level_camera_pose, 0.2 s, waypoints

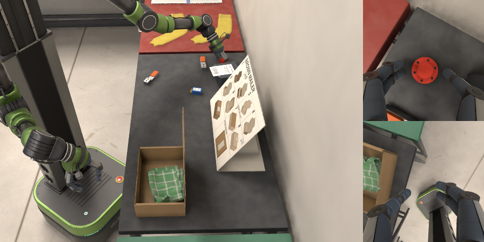R -325 998 702, 16 98 -6, -89 12 -43, 50, tips 0 -34 146, 12 33 147, -12 32 146. L 215 1129 1588, 38 91 18, 42 0 -91, 81, tips 0 49 145, 12 -48 146, -12 -49 146. Base. Camera 1151, -1 71 70, 100 1 0
R419750425516598494411512457050t500500500i500500500m500500500 L554782647538591518542500409081t500500500i500500500m500500500 B500500500

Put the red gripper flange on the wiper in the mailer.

R419750425516599494411512457049 L554780647535592519548500412081i500499500m500501500
